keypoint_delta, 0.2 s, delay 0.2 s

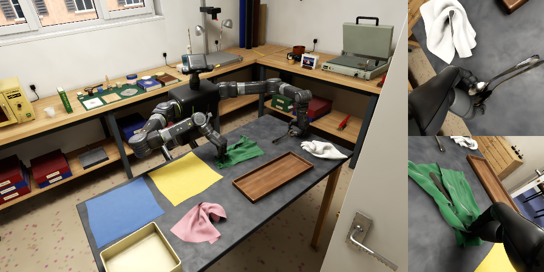R 27 776 1032, -1 100 0, 91 1 -41, 0, tips 13 46 124, 22 51 126, 4 47 125, -13 47 122, -28 49 109. L 468 796 1231, -33 82 46, -49 -57 66, 39, tips 15 -19 124, 24 -72 125, 6 -73 125, -10 -40 66, -21 -39 60. Base. Camera 823, -4 54 84, 100 8 0

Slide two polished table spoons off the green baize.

R500500500500500500500500500t507535481i496478489m501490494r500500500l500500500 L498484502506509491503500495t500500500i500500501m500500500r500500499l500500500 B500500500
